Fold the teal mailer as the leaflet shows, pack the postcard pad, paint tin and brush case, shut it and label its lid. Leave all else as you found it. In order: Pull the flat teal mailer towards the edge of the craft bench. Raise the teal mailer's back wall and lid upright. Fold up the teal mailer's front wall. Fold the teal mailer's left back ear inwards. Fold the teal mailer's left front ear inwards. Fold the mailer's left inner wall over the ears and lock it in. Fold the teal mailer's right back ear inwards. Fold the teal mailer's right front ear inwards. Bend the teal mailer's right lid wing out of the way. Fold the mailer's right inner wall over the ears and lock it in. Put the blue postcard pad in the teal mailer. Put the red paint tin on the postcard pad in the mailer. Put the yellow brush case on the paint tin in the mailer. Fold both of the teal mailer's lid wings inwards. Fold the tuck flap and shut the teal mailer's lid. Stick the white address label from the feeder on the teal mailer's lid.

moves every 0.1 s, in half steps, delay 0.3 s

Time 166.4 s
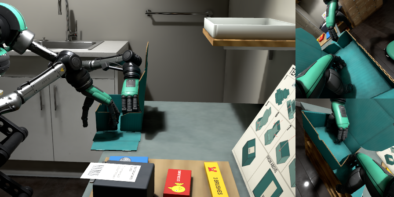C515 R460599544492600498594508534069t515504624i521589625m504589625r487590622l472591608e391573472 L481606582501600499501501600059t515490625i521416625m504417625r487416621l473417611e414570648

R474508531500500502500
R475508523
R485506513i501500500
hold
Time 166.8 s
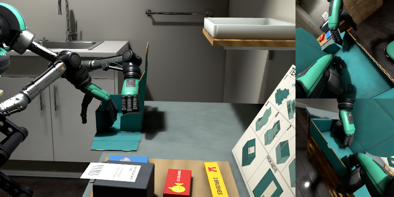C515 R456600554492600498594508534070t515504624i520590625m504589625r487590622l472591608e394577478 L481606583501600499501501600058t515490624i521417625m504417625r487416621l473417611e414570648

hold
hold
R519502489
R531498476i501499500
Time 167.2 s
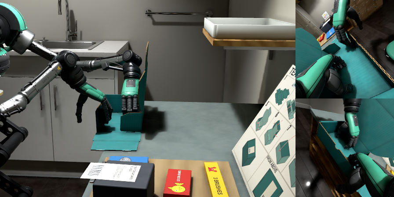C515 R453600556492600498594508534070t515504624i521590625m504589625r487590622l472591608e393578479 L481606583501600499501501600058t515490624i521417625m504416625r487416621l473417611e414570648

R534490470i500499500 Li500505500
R526480473i500498500
R517472477 Lm500492502
R513464481
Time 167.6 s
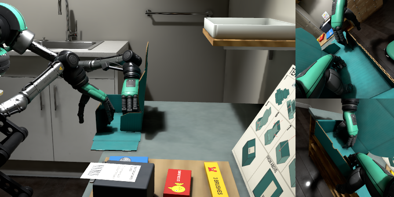C515 R456600554492600498594508534070t515504624i522590625m504589625r487590622l472591608e394577478 L481606583501600499501501600058t515490624i521417625m504416625r487416621l473417611e414570648

R511456481500498498500 Lt502496500m500493502
R513452477502496496500i500501500
R522452469505494490500e494474472 Lt501496500
R532456464507490482500
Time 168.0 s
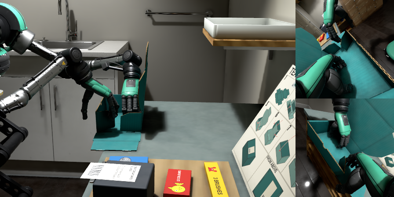C515 R459593548492600498594508534069t515504624i521589625m504589625r487590622l472591608e395573475 L481606583501600499501501600059t515490624i521417625m504416625r487416621l473416611e414570648

R548472465509488480500
R560486471509488480500 Li499504500
R565496480507488486500
R563502486504488492500
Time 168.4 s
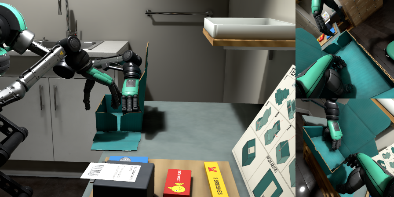C515 R463583543500600501592500539070t515504624i521589625m504589625r487590622l472591608e394569471 L481606583501600499501501600059t515490624i521417625m504416625r487416621l473416611e414570648

R559504491504484496500
R554504493502478498500 Lm500494502
R550504497500474498500
R544502501500476500500
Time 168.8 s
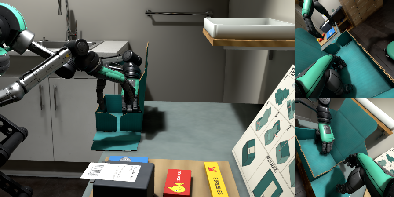C515 R477581538510599507587488548070t515504624i521590625m504589625r487590622l472591608e394568470 L481606583501600499501501600059t515490624i521417625m504416625r487416621l473416611e414570648

R530502502502484500500
hold
Rr500503500l501501500
hold
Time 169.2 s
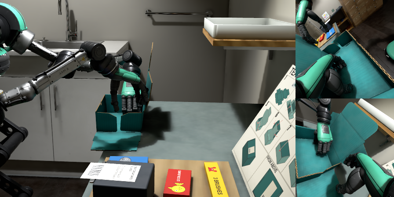C515 R485581538509599509578487561070t515504624i521590625m504589625r488588622l472591609e399567473 L481606583501600499501501600059t515490624i521417625m504416625r487416621l473416611e414570648

Rr500503499l501500500
R506504500t500497500i500502500m500503500r500505499l500503499 Li499503500
R514504501498494502500t500492500i500508500m500508500r500511499l499507497
R522504499498486502500t500490500i500509500m500510500r500513499l500505498
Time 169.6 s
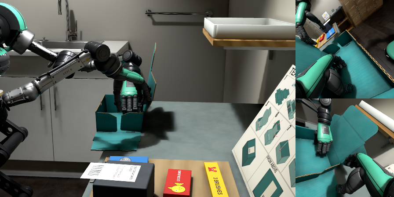C515 R486581538509599510576487563070t515504624i521590625m504589625r488589622l473591609e399567474 L481606583501600499501501600059t515490624i521417625m504416625r487416621l473416611e414570648

R526504500500482500500t500493500r500513498l499507497 Lt501495500m500494502
R526502501502484500500m500506500r500513498
R518502503500490500500m500505499r499511499
R508500502m500505499
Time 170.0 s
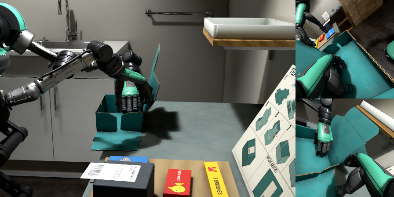C515 R489582537508599509572488568086t515496624i522598625m504596626r488596621l473595607e402566476 L481606583501600499501501600059t515490624i521417625m504416625r487416621l473416611e414570648

R492502498500504500500m500505499 Lm501495502
R478502493500508500500m500505499r500503499
R467504486
R459504478m500499500r500499500 Lt500495501
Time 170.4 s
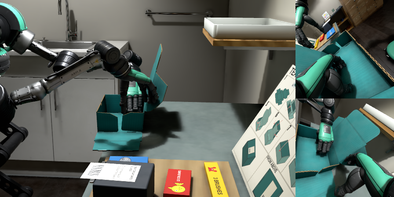C515 R491582537508599510568487572089t515494624i522599625m504598626r488604621l472600605e403566477 L482606583501600499500501600058t515490624i520417625m503416625r487416621l473416611e414570648

R454506469500494504500m500497501r500498500
R446510461498486504500r500495501 Lm502495502
R435516454496482504500r500495501 Lt500496500i501502500
R425520450496478504500r500496501 Lm502496502
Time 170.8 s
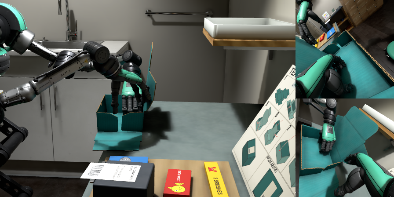C515 R482582534509599510570487570091t515494624i522599625m504602625r487606620l472600605e394566469 L482606583501600499500501600058t515489625i520417625m504416625r487416621l473416611e414570648

R421524447498476504500
R423530447502476502500e419454449
R437534454508478500500e421438451 Li500501501
R450534461514480497500 Lt499496500
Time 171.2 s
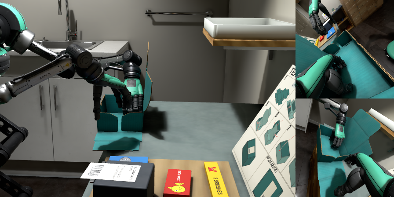C515 R469584525506599508562490578089t515495624i521599625m504599626r488601621l472600605e384563461 L482606583501600499500501600058t516489625i521418625m504416625r487416621l473416611e414570648

R458532464518480493500e437468480 Lm501497502
R458540466527480490500e432536506
R454550461537482486500e422590532 Lt498497500i500500499
R454560461543486482500e419614555 Lm500497501
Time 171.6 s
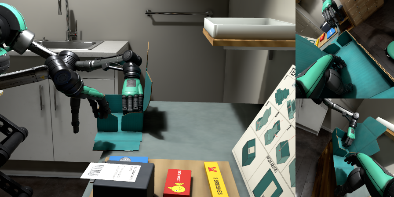C515 R454590515506599515548484586090t515494624i521599625m504599626r488600622l472600605e367552451 L482606583501600499500501600058t516489625i521418626m504416626r487416621l473416611e414570648

R459566476549496477500e424612572 Lm500498501l500499499
R464570494553506477500 Li500499500l500497499
R470572506553516477500 Ll500497499
R479572515547522479500 Lt498497499
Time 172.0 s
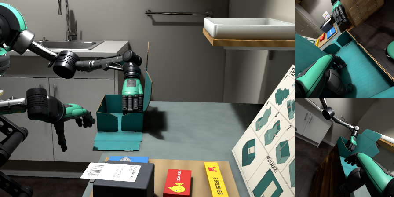C515 R443601508516588544533453582090t515494624i521599625m504599626r488600622l472600605e347572461 L482606583501600499500501600058t516489625i521418625m504416625r487416621l473416611e414570648

R489574517537522484500 Lm501498501l499497499
R501574518525518489500 Li501498500
R511570521512514493500e507532546 Lt498497500
R523556521506512496500e516522531 Li501498501
